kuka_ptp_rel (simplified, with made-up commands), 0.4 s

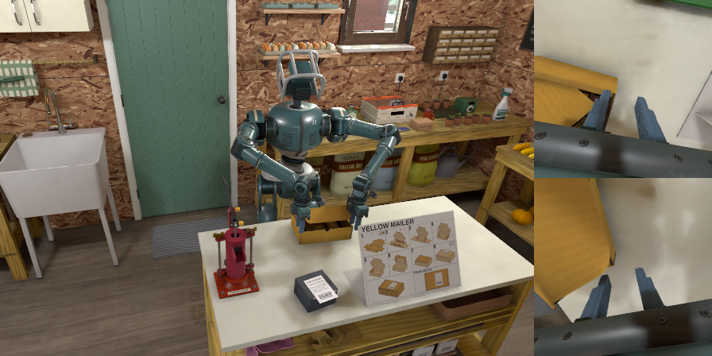R joints 98 18 -114 78 -77 71 -35, 526 -82 111, 1 1 -100, 100 2 1, 36. L joints 103 28 -124 85 106 -64 -36, 519 170 95, 0 0 -100, 100 9 0, 36. Torso joints 461. Base. Camera 1770 -471 1090, -85 16 -50, 17 98 3

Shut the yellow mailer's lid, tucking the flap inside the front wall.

R: PTP_REL {A1 7.47, A2 1.28, A3 3.23, A4 4.60, A5 3.74, A6 5.19, A7 2.11}
R: GRIP(64.8)
L: PTP_REL {A1 0.07, A2 0.02, A3 0.05, A4 -0.02, A5 0.07, A6 -0.12, A7 -0.06}
SET_torso({t1 -1.0})
